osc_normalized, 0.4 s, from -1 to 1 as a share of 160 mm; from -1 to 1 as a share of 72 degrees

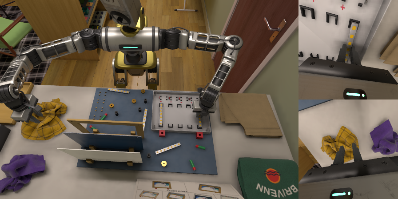R 459 -421 991, 0 1 -100, 100 -6 0, 24. L 375 378 838, 0 0 -100, 6 100 0, 14. Base. Camera 807 95 1726, -52 0 -86, 0 100 0

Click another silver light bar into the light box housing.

[0.000, 0.000, 0.000, 0.000, 0.000, 0.000, 0.56, -0.027, 0.006, -0.144, -0.003, 0.010, 0.008, 1.00, 0.000, 0.000, 0.000]
